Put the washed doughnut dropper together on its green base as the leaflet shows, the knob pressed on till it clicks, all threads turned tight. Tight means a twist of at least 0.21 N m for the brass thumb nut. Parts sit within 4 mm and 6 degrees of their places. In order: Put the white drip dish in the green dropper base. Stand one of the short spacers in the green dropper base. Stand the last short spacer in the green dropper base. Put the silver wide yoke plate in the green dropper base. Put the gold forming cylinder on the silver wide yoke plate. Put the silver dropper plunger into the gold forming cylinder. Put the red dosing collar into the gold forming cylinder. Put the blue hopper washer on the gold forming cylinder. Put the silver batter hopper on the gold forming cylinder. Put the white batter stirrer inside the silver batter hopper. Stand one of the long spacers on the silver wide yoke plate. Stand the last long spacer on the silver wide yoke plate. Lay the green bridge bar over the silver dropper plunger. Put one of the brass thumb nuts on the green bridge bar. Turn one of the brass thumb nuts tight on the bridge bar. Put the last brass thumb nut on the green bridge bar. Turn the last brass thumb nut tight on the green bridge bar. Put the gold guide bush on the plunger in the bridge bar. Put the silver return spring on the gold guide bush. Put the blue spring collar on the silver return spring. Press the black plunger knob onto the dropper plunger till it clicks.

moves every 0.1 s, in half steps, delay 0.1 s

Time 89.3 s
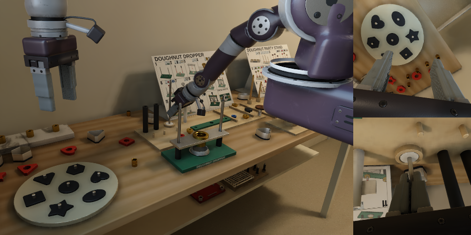C522 R496601510448576538441500420007e566509457 L441546380499600501477500403061e493444368

R502498499500500500504
hold
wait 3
R502478499
R503454501
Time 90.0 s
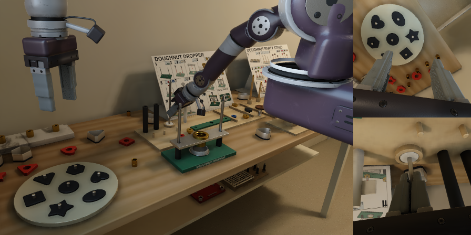C522 R495601510448577538441500420007e566509457 L441546380499600501477500403061e493444368

R503426501
R502408496
R505402481500498500500
R508408463500494500500
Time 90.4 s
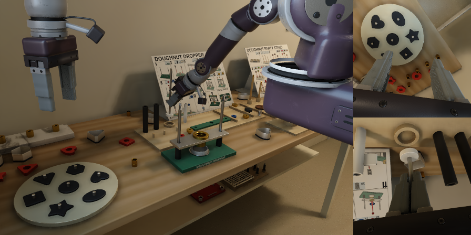C522 R496587509448576538441500420007e566494458 L441546380499600501477500403061e493444368

R511430434500492500500
R516452411499488498500
R527470399499486498500e499434461 Le498500501
R540478396500488500500
